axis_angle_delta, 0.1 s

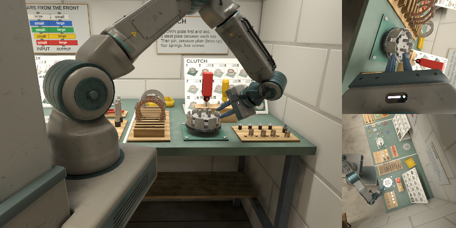R 513 -256 889, 47 67 -58, 33 47 82, 18. Base. Camera -350 -320 1155, 91 27 -31, 29 -96 1

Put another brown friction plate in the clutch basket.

position: -0.1 0.0 0.3; rotation: -0.81 0.58 0.02 8.5
base: 0.0 0.0 0.0
